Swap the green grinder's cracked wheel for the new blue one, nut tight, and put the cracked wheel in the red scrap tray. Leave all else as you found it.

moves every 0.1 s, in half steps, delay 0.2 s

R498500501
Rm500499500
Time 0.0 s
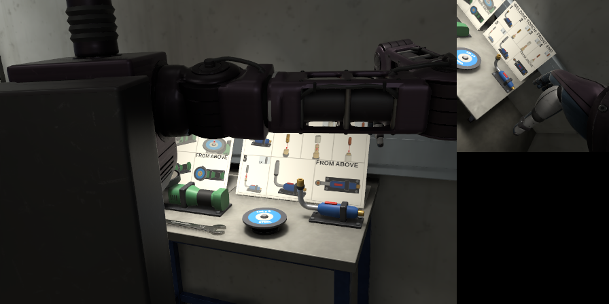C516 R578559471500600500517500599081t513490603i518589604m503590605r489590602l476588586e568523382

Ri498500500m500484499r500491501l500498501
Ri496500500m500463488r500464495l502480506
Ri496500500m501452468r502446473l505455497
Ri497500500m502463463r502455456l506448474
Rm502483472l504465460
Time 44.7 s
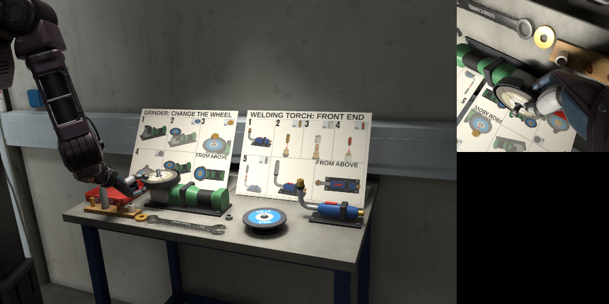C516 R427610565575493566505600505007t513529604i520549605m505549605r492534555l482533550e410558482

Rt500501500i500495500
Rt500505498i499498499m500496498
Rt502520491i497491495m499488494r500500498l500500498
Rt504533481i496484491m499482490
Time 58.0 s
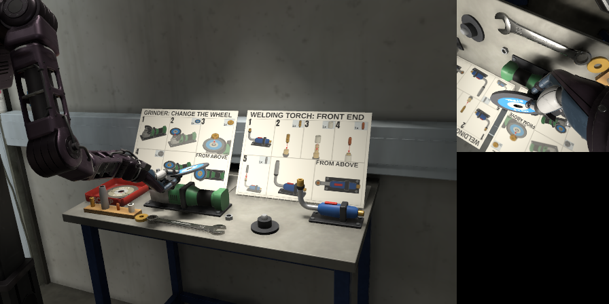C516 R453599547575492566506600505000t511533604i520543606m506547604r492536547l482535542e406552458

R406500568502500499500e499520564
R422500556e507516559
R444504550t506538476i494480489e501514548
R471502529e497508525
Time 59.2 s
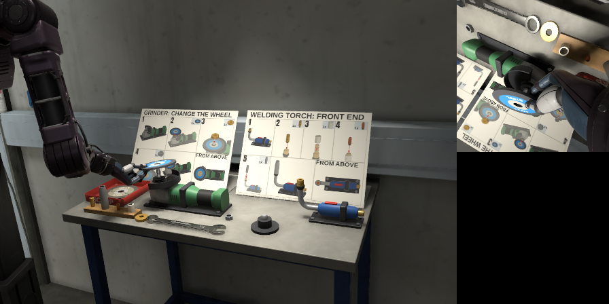C516 R427600565575491566506600507000t512532604i520543606m506546604r492536547l482535542e404559476

R498524501512500509500
R498528501
R497528502
R497524502
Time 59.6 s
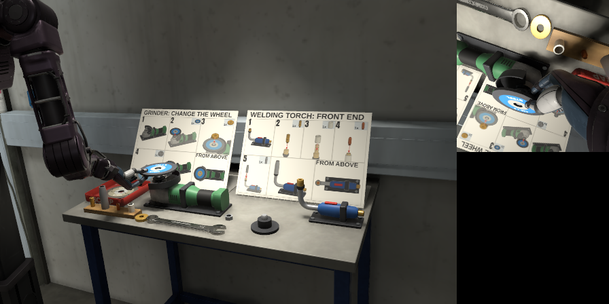C516 R427604566576491565497598517000t512532604i520543606m506546604r492536547l482535542e404559476

R498518501i493479488e511500510
R498514501e516498511
R500510500e515498510
R497506499
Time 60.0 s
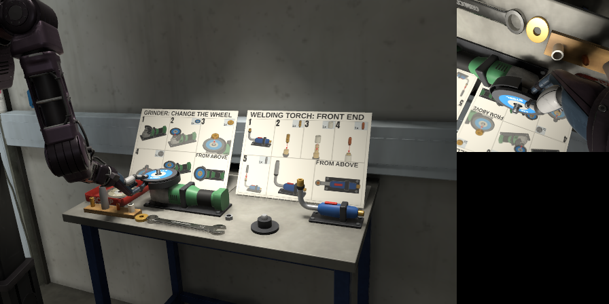C516 R427609566576491565497598518000t512532604i521543606m506546604r492536547l482535542e404559478

hold
R498500501
R498500501
hold
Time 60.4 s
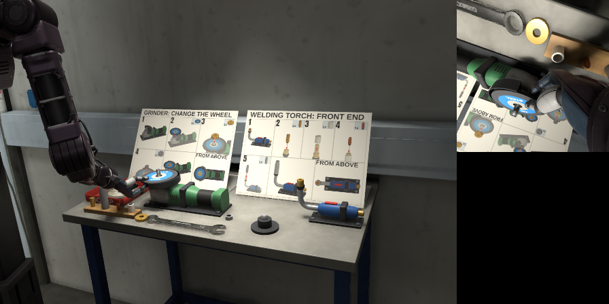C516 R427610566576491565497598517000t511532604i521543605m506546604r492536547l482535542e406559479

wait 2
Rt506529485i495484492m499489494
Rt502511496i498494498m500496498
Rt500499500i500501500m500501500
Rt500497500i501503500m499503500
Rt500496500i500506500m499505500
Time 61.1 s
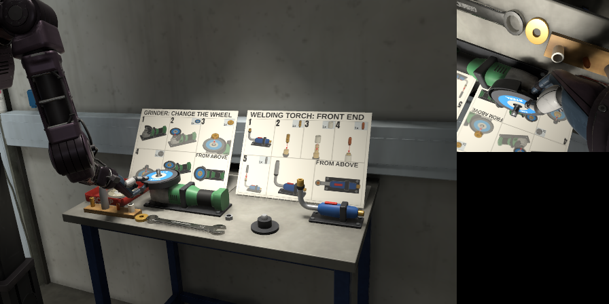C516 R427610566576491565497598518000t512531604i520543606m507546604r492536547l482535542e406559479

Rt500494500i501513500m499510501r500500503l500499503
Ri499510499m499507501r500499503l501497503
Rt501497500i499505500m500503501r500498506l500499504
Ri499500500r500499503l501498503
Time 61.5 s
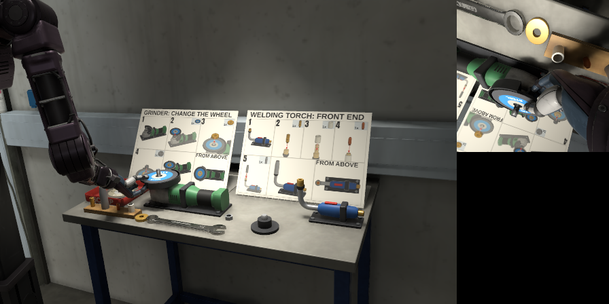C516 R427610566576491565497598517011t512527605i521549606m506551604r492536547l482535543e406559479

Rt501501500r500500503l500500504
R498498501r500500503
Rr500500502
R496498498r500500502l500500501
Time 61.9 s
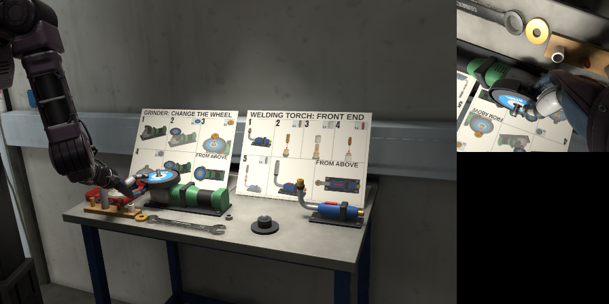C516 R427610566576491565497598518018t512524605i520554606m506554605r492534552l482533547e406559479

R484500489r500500501
R470502478
R464502471497500499500
R462498467496500498500e493496481
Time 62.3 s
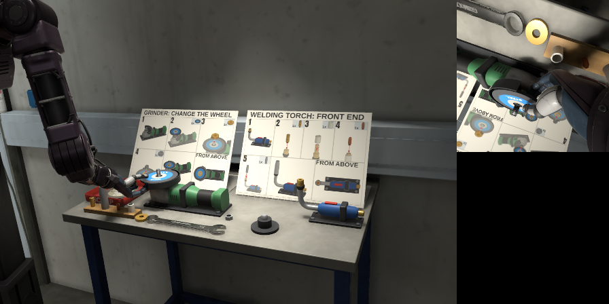C516 R426610565576491565497598518017t513525605i520554606m506554605r492534555l482533549e405559478

R459488464491500493500e502496480
R458478462485500490500e496496477
R463478466484500489500
R470482474488500491500
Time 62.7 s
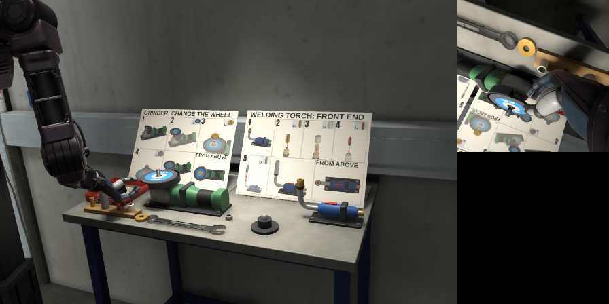C516 R418609558575492565499599514017t513525605i520554606m506554605r492534555l482533549e404558474

R482488485494500494500
R491496496498500497500
R496500500
R498500501
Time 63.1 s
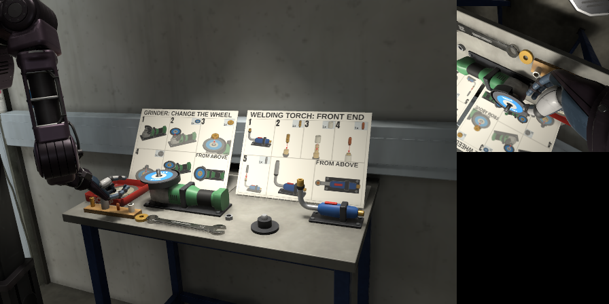C516 R412605552575493566504600505017t513525605i520554606m506554605r492534555l482533549e401557470

hold
hold
hold
hold
hold
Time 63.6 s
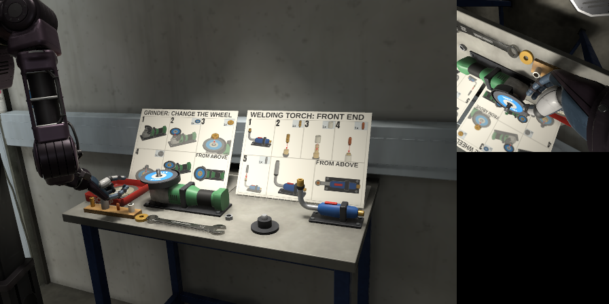C516 R412605552575493566505600505017t513525605i520554606m506554605r492534555l482533549e401558470

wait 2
Rt500499500i500502500
Rt500491501i499510502m499494497
Rt500479502i498523502m499483480
Rt500470499i497529499m499482465
Rt500473497i494525496m501489466
Rm501499478
Rt500491498i496506498m500501490
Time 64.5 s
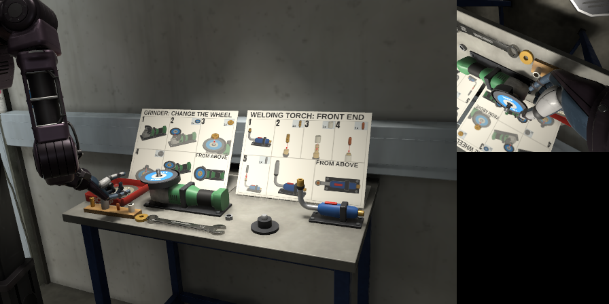C516 R412605552575493566505600505037t512507607i518575608m504538586r492534555l482533549e401558470

hold
Rm500500498
R499492498506508510500t500516501i499489501
R503474498522518529500t500512501
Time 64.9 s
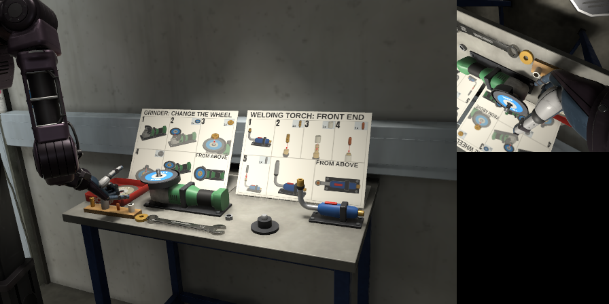C516 R412605552575493566505600505061t512489603i513589604m505537563r492534555l482533549e401558470

R505460497533526543500t500514501i500487501
R507458496536530548500t500503501i500495501e510490473
R507464496533532548500t501518500i502481500m500500498r500500499l501500499e519490481
R508468498533532548500t500506500i500494500m500500499r500499500l501500500e517490485
